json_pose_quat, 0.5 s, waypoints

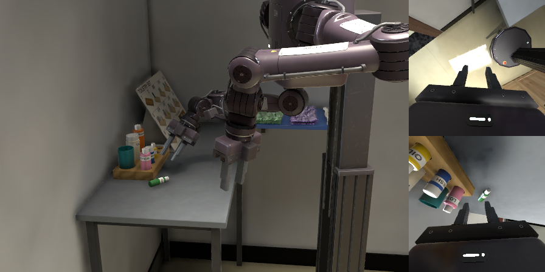R 459 -210 89, 57 33 -75, -78 52 -36, 37. L 306 360 233, 11 -13 -98, -76 -65 0, 41. Base. Camera 440 1358 688, -7 -94 -32, -100 8 -2
{"right": {"position": [0.459, -0.210, 0.089], "rotation": [0.353, -0.490, 0.797, -0.008], "gripper": 0.037}, "left": {"position": [0.306, 0.360, 0.233], "rotation": [0.036, 0.904, -0.419, 0.079], "gripper": 0.041}, "base": [0.000, 0.000, 0.000]}

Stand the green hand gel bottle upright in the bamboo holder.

{"right": {"position": [0.473, -0.175, 0.045], "rotation": [0.403, -0.266, 0.867, 0.124]}}
